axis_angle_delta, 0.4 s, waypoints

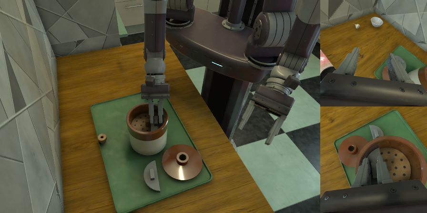R 417 20 144, 46 45 -76, 70 -71 0, 19. L 351 316 268, 86 11 -50, 16 -98 7, 65. Base. Camera 798 385 779, -50 -46 -73, -67 74 0

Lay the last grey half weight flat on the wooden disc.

right position: 1.3 -2.9 3.0; rotation: 0.96 0.22 -0.15 0.5
left position: 4.0 -4.4 -5.0; rotation: 0.04 0.25 -0.97 12.5; gripper: 5.7
base: 0.0 0.0 0.0
